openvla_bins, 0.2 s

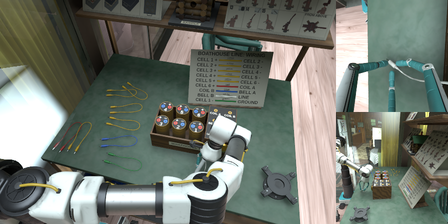R 140 285 991, -20 78 59, 69 -32 65, 23, tips 0 -18 200, 15 9 199, -16 9 199. Base. Camera 992, -3 -62 -78

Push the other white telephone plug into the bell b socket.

128 132 133 128 128 128 33 128 128 128 128 128 128 128 128 128 128 128 128
